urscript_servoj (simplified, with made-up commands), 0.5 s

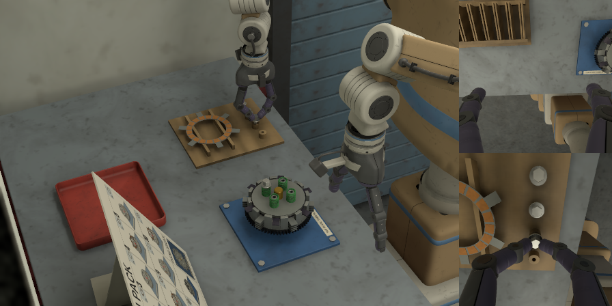R joints 105 65 -126 126 -67 -8 -34, 275 -386 47, -1 1 -100, -100 0 1, 6, tips 0 -12 146, 0 11 146. L joints 130 21 -110 112 -71 32 -90, 347 170 249, 0 0 -100, 0 -100 0, 126, tips 0 75 146, 0 -74 147. Torso joints 501. Base. Camera 862 920 1128, -28 -71 -64, -92 39 -3
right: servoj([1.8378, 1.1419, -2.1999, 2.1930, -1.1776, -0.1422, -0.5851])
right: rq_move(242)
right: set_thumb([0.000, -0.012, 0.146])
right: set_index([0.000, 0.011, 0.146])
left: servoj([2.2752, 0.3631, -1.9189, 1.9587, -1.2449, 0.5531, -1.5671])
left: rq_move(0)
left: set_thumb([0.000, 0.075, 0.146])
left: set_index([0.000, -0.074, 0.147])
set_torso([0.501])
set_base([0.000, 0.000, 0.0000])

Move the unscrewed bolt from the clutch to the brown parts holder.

right: servoj([1.8125, 1.1389, -2.2049, 2.1774, -1.1551, -0.1604, -0.6001])
right: rq_move(255)
right: set_thumb([0.000, 0.002, 0.138])
right: set_index([0.000, -0.012, 0.134])
set_base([0.000, 0.000, -0.0003])
